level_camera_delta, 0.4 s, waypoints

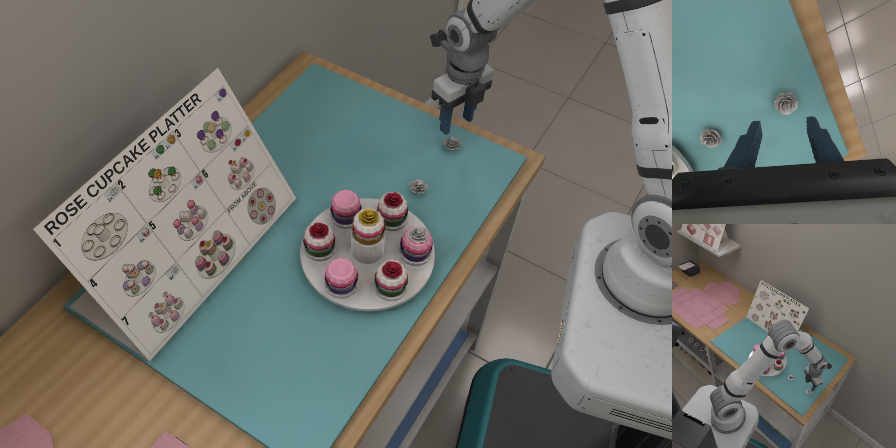R 229 1005 1010, 1 100 -1, 82 0 58, 50. Camera 1096, -1 80 60, 100 1 0

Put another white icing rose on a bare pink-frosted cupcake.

R500561506501500500500
